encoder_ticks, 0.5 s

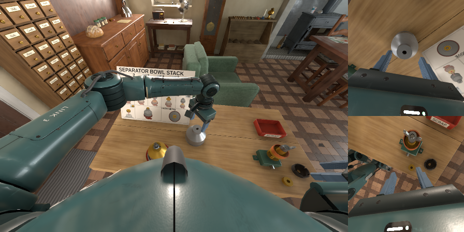R joints 110 135 -107 131 -93 84 -32, 208 -465 181, 24 14 -96, 50 -87 0, 53. L joints 81 -6 -95 72 83 -84 20, 430 -111 130, 0 0 -100, 85 53 0, 72. Torso joints 447. Base. Head 0 50. Camera 106 0 570, 64 0 -77, 0 -100 0
3304,3579,829,3537,986,3000,1683,53,2974,1978,967,2864,2995,1094,2280,72,447,0,0,2048,2049,2618

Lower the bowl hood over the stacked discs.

3179,3556,604,3461,825,2625,1855,53,2975,1979,967,2865,2995,1094,2280,72,447,0,0,2048,2049,2618
